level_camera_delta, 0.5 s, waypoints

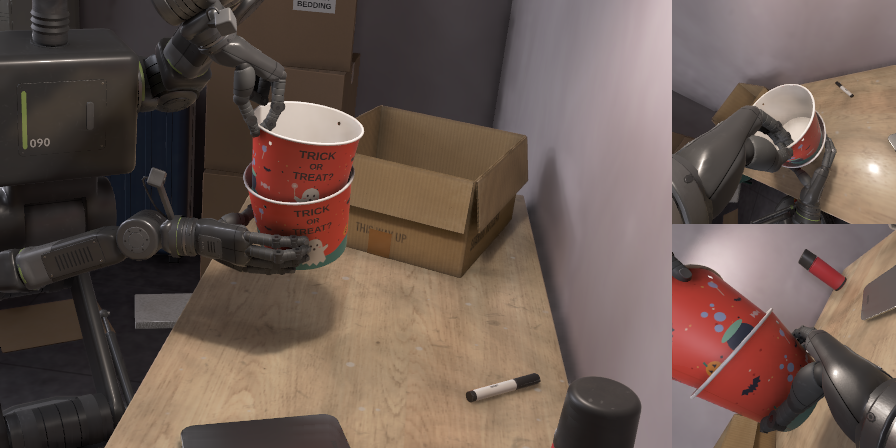R -34 548 1299, 85 -14 50, 51 5 -86, 96, tips 14 -23 117, 21 122 113, 4 120 116, -13 117 116, -28 114 95. L -78 385 1253, 6 100 -3, -87 4 -50, 0, tips 16 -41 123, 24 -51 125, 7 -51 125, -10 -43 56, -22 -41 51. Camera 1556, 3 39 92, 100 -9 0

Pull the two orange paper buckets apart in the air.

R500493500t500501499i500499499m500500499r500500500l500500500 L499499500499500501500t502470484i496514493m497516490r500500500l500500500
